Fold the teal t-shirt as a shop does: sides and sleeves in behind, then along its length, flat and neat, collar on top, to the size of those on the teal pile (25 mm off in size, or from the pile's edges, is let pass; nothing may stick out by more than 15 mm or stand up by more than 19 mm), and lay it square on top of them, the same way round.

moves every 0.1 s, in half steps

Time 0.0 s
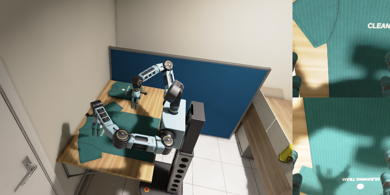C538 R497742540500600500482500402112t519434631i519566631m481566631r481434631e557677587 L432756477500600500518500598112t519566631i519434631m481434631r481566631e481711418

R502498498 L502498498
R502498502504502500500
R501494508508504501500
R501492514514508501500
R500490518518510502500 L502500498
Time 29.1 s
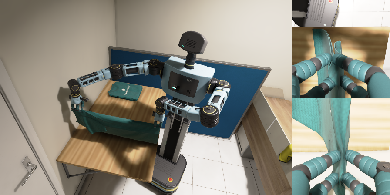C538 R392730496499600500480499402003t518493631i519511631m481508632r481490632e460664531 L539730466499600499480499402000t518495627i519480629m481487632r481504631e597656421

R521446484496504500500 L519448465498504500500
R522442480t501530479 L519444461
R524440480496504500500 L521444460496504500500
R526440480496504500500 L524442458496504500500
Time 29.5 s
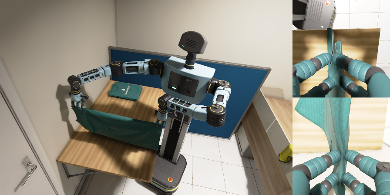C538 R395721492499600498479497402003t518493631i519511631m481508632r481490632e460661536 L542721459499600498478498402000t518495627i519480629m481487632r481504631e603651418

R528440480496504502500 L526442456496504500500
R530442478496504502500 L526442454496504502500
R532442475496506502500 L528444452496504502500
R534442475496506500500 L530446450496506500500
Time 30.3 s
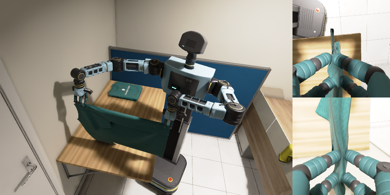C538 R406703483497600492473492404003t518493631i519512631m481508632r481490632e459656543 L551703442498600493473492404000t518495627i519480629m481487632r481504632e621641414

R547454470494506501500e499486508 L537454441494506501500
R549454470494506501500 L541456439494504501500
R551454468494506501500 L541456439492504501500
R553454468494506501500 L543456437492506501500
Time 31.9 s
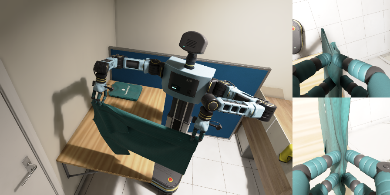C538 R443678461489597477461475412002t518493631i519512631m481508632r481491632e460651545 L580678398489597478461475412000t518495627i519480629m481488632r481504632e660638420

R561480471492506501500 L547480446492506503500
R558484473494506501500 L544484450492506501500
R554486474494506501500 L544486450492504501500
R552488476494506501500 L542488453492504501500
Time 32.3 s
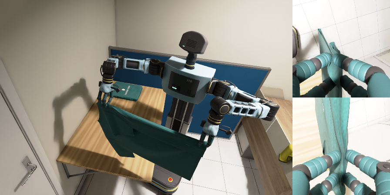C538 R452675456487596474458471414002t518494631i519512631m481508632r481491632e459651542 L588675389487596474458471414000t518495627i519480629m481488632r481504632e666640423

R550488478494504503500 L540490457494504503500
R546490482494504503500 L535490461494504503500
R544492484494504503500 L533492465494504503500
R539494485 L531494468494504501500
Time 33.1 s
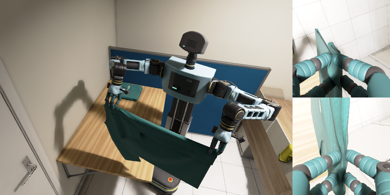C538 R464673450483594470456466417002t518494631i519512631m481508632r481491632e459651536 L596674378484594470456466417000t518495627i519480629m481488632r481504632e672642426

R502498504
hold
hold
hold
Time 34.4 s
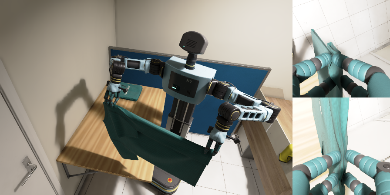C538 R460673456482594471451466420002t518494631i519512631m481508632r481491632e461651542 L589674377482594471451466420000t518495627i519480629m481488632r481504632e668642420

B506507455
B507508448
B507509441
B508510435
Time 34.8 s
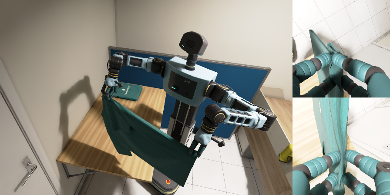C538 R453673472478594474440466428002t517494631i519512631m481508632r481491632e466651557 L568674374478594474440466428000t518495627i519480629m481488632r481504632e653642405

B509511430
B509511426
B510512422
B510512419
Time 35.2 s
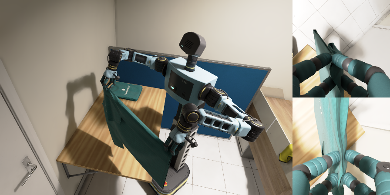C538 R447673497473594479426466443002t517494631i519512631m481508632r481491632e479651577 L539674377473594479425466443000t518495627i519480629m481488632r481504632e628642388

B511513417
B511513416
B511513415
B510512416
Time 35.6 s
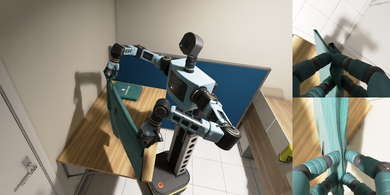C538 R447673525469594487414466463002t517494631i519512631m481508632r481491632e497651596 L506674386469594487414466463000t518495627i519480629m481488632r481504632e595642376

B510512417
B510512419
B510512422
B510512427
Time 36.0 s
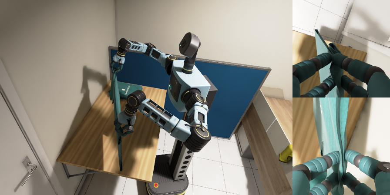C538 R454673553466594495407466485002t517494631i519512631m481508632r481491632e520651609 L478673404466594494407466485000t518495627i519480629m481488632r481504631e562642372

B509511431
B508510436
B507509442
B506508449
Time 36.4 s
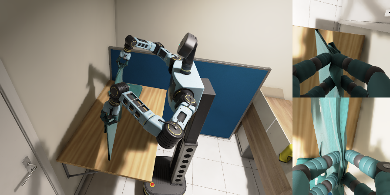C538 R463673573466594501406466503002t517494631i519512631m481508632r481491632e539651615 L458674422466594501406466503000t518495627i519480629m481488632r481504631e535642375

B505506456
B504505464
B504504472
B503504480
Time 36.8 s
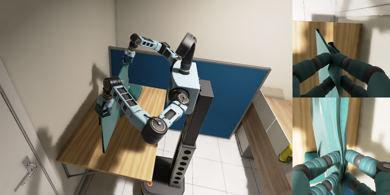C538 R471673584466594505407466513002t517494631i519512631m481508632r481491632e551651617 L449673435466594505407466513000t518495627i519480629m481488632r481504631e520642379

B501502489
hold
hold
hold
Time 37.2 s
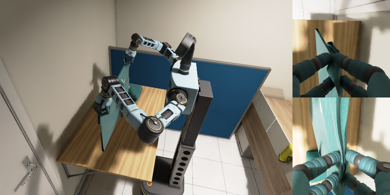C538 R473673585466594506407466515002t517494631i519512631m481508632r481491632e553651618 L448674436466594505407466515000t518495627i519480629m481488632r481504631e518642380

hold
hold
hold
hold
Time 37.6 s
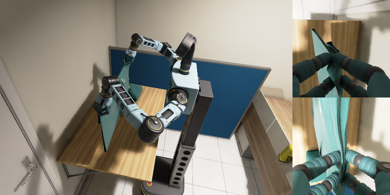C538 R473673585466594506407466515002t517494631i519512631m481508632r481491632e553651618 L448674437466594505407466515000t518495627i519480629m481488632r481504631e518642380

hold
R504498500
hold
hold
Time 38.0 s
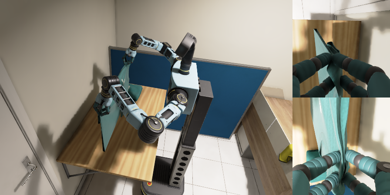C538 R473673585466594506407466515002t517494631i519512631m481508632r481491632e553651618 L448673437466594505407466515000t518495627i519480629m481488632r481504631e518642380

hold
hold
hold
hold
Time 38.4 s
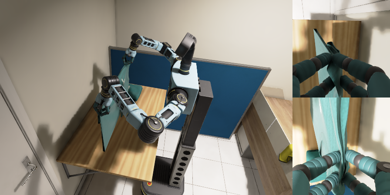C538 R472673585466594506407466515002t517494631i519512631m481508632r481491632e553651618 L448674437466594505407466515000t518495627i519480629m481488632r481504631e518642380

hold
hold
hold
hold
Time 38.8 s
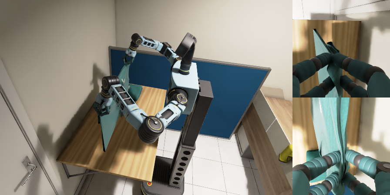C538 R473673585466594506407466515002t517494631i519512631m481508632r481491632e553651618 L448674437466594505407466515000t518495627i519480629m481488632r481504631e518642380

hold
hold
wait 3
R498498502500502502500 L496498502
R490500505500502504500 L488498503500502502500
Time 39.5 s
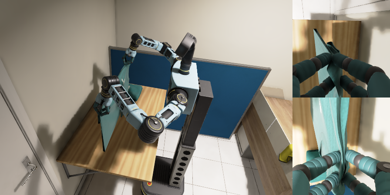C538 R472673585466594506407466515002t517494631i519512631m481508632r481491632e553651617 L448673437466594505407466515000t518495627i519480629m481488632r481504631e517642380

R477500508499502506500 L475498508502502504500
R467500511501502506500 L463498511501502508500
R457498514501502508500 L450498516501500510500
R448498520503502512500 L440498517501500512500
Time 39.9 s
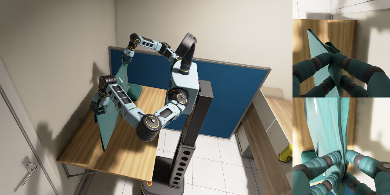C538 R467673587463593506409463516002t517494631i519512631m481508632r481491632e550651617 L442673438463593506409463515000t518495627i519480629m481488632r481504631e514642382

R438498521503502514500 L432498520503502514500
R432498522503502514500 L426496520503502514500
R426498522503502516500 L420498521503502516500
R420498523502502518500 L414498521502500518500
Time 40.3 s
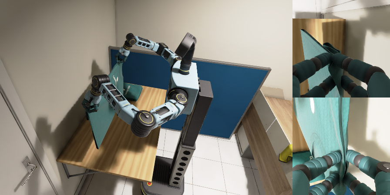C538 R455673591456590508412456516002t517494631i519512631m481508632r481491632e545652614 L429673442457590508412456516000t518495627i519480629m481488632r481504631e508641388

R416498523504502518500 L408498522502500520500
R410498522504500518500 L406498522504500520500e462496547
R404500520504500520500e450500470 L402500520504500520500
R398504519504500522500e449500466 L398502519504500522500
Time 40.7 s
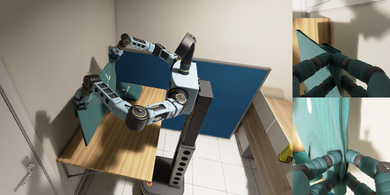C538 R439673595448585509416447515002t517494630i519512631m481508632r481491632e537653610 L412673446448585510416447515000t518495627i519480629m481488632r481504632e502641395

R394508521506502523500t502529480 L394508519504500522500
R394514521506502523500 L394514519502500522500
R404518518504502520500 L404520516502500520500
R420522515504500518500m500455462 L419524513502500518500
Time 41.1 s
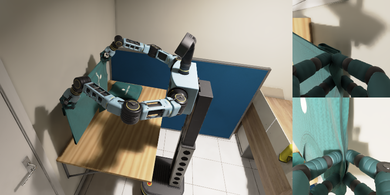C538 R420676598439578511423438514002t517494630i519512631m481509632r481491632e528653602 L393676449439578511423438514000t518495627i519480629m481488632r481504632e494643407

R445526511 L443526509
R467530507501500508500 L467530505501500510500
R486536503 L484536503
R494542501 L494542501
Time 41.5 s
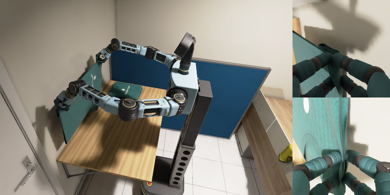C538 R412681600435575512426434513002t517494630i519512631m481509632r481492632e524655598 L385681451435575512426434514000t518495627i519480629m481488632r481504632e492646413

R498540500 L498540500
R500532500 L500534500
R502520500 L502520498
hold
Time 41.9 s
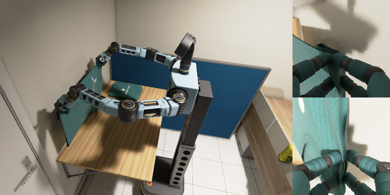C538 R411687600435575512427433514002t517494630i519512631m481509632r481492632e523658598 L384687451434574512427433513000t518495627i519480629m481488632r481504632e491649413

hold
R506498499
hold
hold
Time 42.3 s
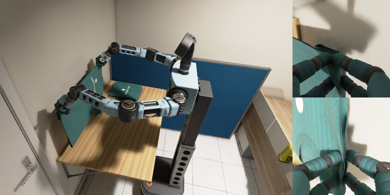C538 R411688600434575512427433514002t517494630i519512631m481509632r481492632e524658598 L384688451434574512427433513000t518495627i519480629m481488632r481504632e491649413

hold
hold
R514504497 L516506497500500500500
R526512496 L526512496
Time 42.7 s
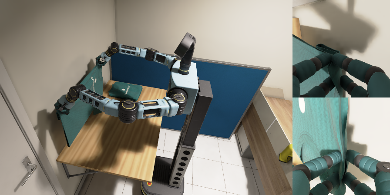C538 R411688600434575512427433514002t517494630i519512631m481509632r481492632e524658598 L384688451434574512427433513000t518495627i519480629m481488632r481504632e491649413

R537520493 L537520493502500498500
R541522493 L541522491
R543524492498500500500e526510524 L543524492504500498500
R543526492496500500500e530510525 L543526490504500498500
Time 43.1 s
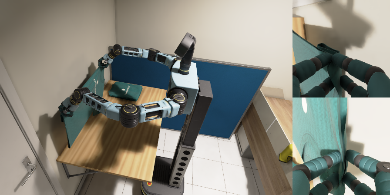C538 R417692599434574512427433514002t517494630i519512631m481509632r481492632e529661603 L390692450435575513426433513000t518495627i519480629m481488632r481504632e494650406

R545530492e530510525 L545530490506500497500
R547532492496500498500e532512523 L547532490506500497500
R549532492496500498500e534510523 L549534490506500497500
R551534492494500499500 L551534488506500497500
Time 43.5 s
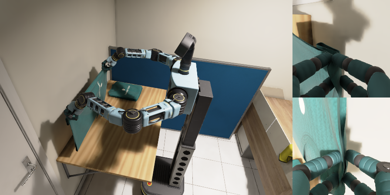C538 R424697597435575510426434515002t517494630i519512631m481509632r481492632e536662608 L397697448436575515425434510000t518495627i519480629m481488632r481504632e498652399

R553536490494500499500 L553536488508500497500
R555538491 L555538489510500497500
R557540491496500498500 L555538489510502497500
R557542491494500499500 L557540489510502497500
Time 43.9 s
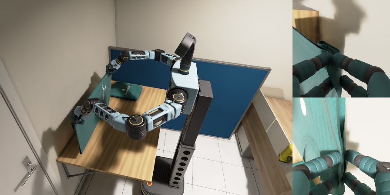C538 R433704596435575508426435516002t517494630i519512631m481509632r481492632e543664612 L406704447437575519424435507000t518495627i519480629m481488632r481504632e503654392

R559542491494500499500 L557542487510500497500
R559544489494500499500 L559544487510500495500
R561546489494500498500 L559546487510500495500
R561548489494502498500 L561548487508500495500
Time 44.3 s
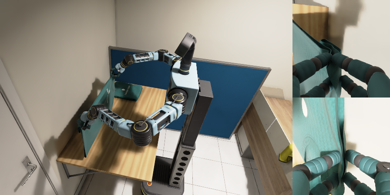C538 R443712594435576506426435518002t517494630i519512631m481509632r481492632e551666616 L416711445439575524423436503000t518495627i519480629m481488632r481504632e510657385

R563548489494500499500 L561548487508500497500
R563550489494500499500 L563550487508502497500
R563550489494500499500 L563550487510502497500
R563552489 L563552487510502497500
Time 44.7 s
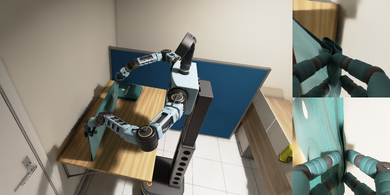C538 R453720592436576504426436520002t517494630i519512631m481509632r481492632e559666618 L426720443440575528422438500000t518495627i519480629m481488632r481504632e516659380

R563554487496500500500 L563554487508500497500
R563556487496500498500 L565556487506500497500
R565556489496500498500 L565556487506500497500
R565556489496500498500 L565556487
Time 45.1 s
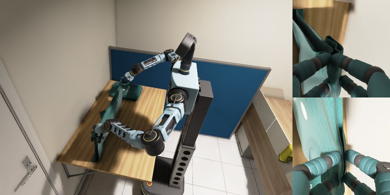C538 R464730590436577502425437522002t517494630i519512631m481509632r481492632e566665619 L436730441442575531421439497000t518495627i519480629m481488632r481504632e522660377

R565556487 L565558487504500496500
R565558487 L565558487
R565558487498500498500 L565558487504502498500
R565558487 L565558487502502498500
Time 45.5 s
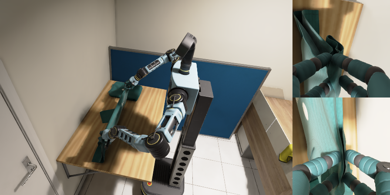C538 R474740588437577501425438522002t517494630i519512631m481509632r481492632e571665620 L447740439443575533420440496000t518495627i519480629m481488632r481504632e527662374

R565558487498500498500 L565558487
R563556487 L563558489
R555548491 L555548491498500498500
R545540492 L545540494
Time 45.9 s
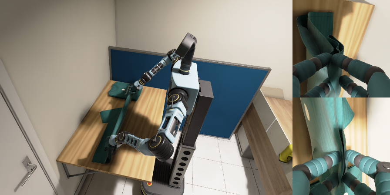C538 R485750586437578501424439522002t517494630i519512631m481509632r481491632e574666620 L458750437444575533419441497000t518495627i519480629m481488632r481504632e531663373

R537532495500500498500 L537532495e514516497
R533530495 L533530495e526528496
R533530495 L535530495498502500500e539538495
R535530493500500498500 L535530493e544544498
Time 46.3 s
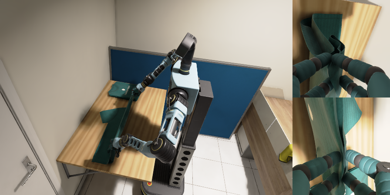C538 R490755585438578501424439522002t517494630i519512631m481509632r481491632e575667620 L463755437444576533419442497000t518495627i519480629m481488632r481504632e535667372

R537532493 L537532491496500500500e552548498
R541536491 L541536489496500500500e562554501
R549544490502500498500 L549546488494500499500e576562506
R555552491 L555554485494500499500e591570516
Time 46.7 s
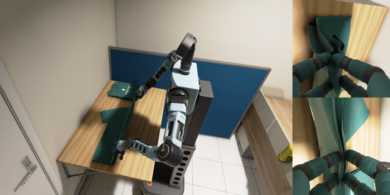C538 R497762584439579501423440522002t517494630i519512631m481509632r481491632e576668619 L470762436445577532418442500000t518495627i519480629m481488632r481504632e544676373

R559556489502500496500 L559556485492498501500e600572525
R561556489502502496500 L561556485492498501500e604570533
R561556487504500496500 L561556487490498501500e603564541
R559554491504500496500 L561556487490500499500e600560549
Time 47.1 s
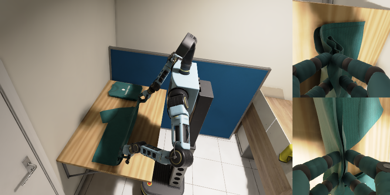C538 R507771582440580503422441520002t517494630i519512631m481509632r481491632e577672618 L480771434445579528418442502000t518495627i519480629m481488632r481504632e561688377

R557554489504500496500e499526492 L559556487488500499500e596554556
R557554489e499526492 L557554489488500499500e591548562
R555552489504502496500 L555552491488500499500e585542567
R555550491504500494500 L555550491490500499500e578536571
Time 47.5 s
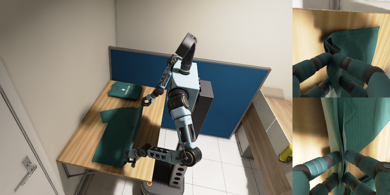C538 R516781581442581504421442519002t517494630i519512631m481509632r481491632e577677617 L489781431446581523418443506000t518495627i519480629m481488632r481504632e576696387

R553550490 L553550490490500499500e570530572
R551548490504500494500 L551550490490500499500e562526571
R551548490 L551548492488500499500e554522569
R549546490504500494500 L549546492488500497500e547518564
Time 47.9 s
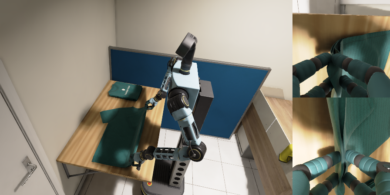C538 R525790579444582506419444517002t517494630i519512631m481509632r481491632e578682614 L498790430446582518418444510000t518495627i519480629m481488632r481504632e587701399

R547544490502500494500 L547544492488500497500e539514562
R545542490503500492500 L545542492490500497500e533512557
R543538492503502492500 L543540492490500495500e528508551
R543536492 L543536492492500495500e522506544
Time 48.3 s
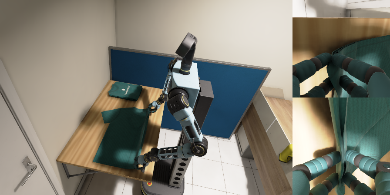C538 R533797578447584508417446516002t517494630i519512631m481509632r481491632e578687612 L506797429448584513417447513000t518495627i519480629m481488632r481504631e593703409

R543532492502500494500 L541532493492500495500e519504540
R541530491501500492500 L539530493494500496500e517502534
R539526491501500492500 L539528493495500494500e514502527
R537524493501500492500 L537524491495500494500e514500523
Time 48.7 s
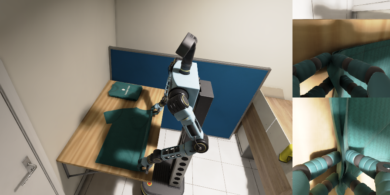C538 R540803576450586508415449516002t517494630i519512631m481509632r481491632e579690610 L513802428451586510415449515000t518495627i519480629m481488632r481504631e596704415

R535520493501500492500 L535522491495500494500e512500525
R529516494499502492500 L529518492497500494500e510500523
R518510496 Le507500515
hold
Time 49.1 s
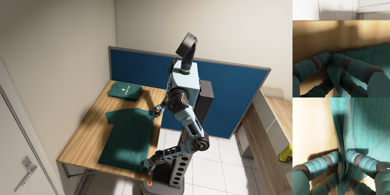C538 R545806575454588508413453516002t517494630i519512631m481509632r481491632e580692609 L518806426454588508413453516000t518495627i519480629m481488632r481504631e598704418

hold
L500500498
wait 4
R498500500 L498502498
hold
hold
